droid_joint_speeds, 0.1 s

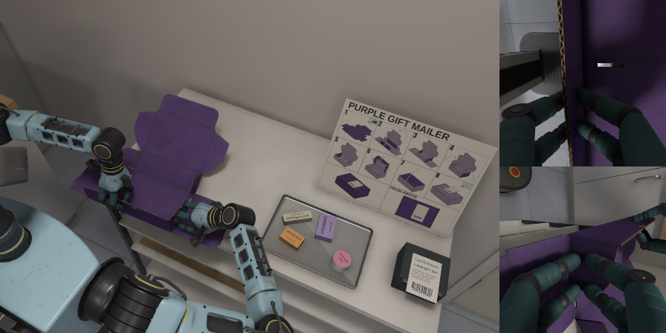R joints 23 60 -41 116 103 -58 -61, 388 -103 42, -2 79 -61, -1 61 79, 4, tips 19 -10 131, 19 10 131, -19 9 131, -19 -10 131. L joints 79 40 -91 116 91 -89 -103, 348 98 41, -20 -1 -98, 98 1 -20, 0, tips 18 -1 128, 19 -13 129, -19 -12 129, -19 0 128. Torso joints 636. Base. Camera -44 -490 1029, 56 24 -80, 44 -90 3

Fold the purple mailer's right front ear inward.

[0.08, -0.28, -0.23, 0.18, -0.47, 0.12, 0.47, 0.96, 0.000, 0.000, 0.000, 0.000, 0.000, 0.000, 0.000, 0.000, 0.000, 0.000, 0.000, 0.000, 0.00, 0.00, 0.00, 0.01, 0.00, 0.00, 0.01, 1.00, 0.000, 0.000, 0.000, 0.000, 0.000, 0.000, 0.000, 0.000, 0.000, 0.000, 0.000, 0.000, 0.000, 0.000, 0.000, 0.00]
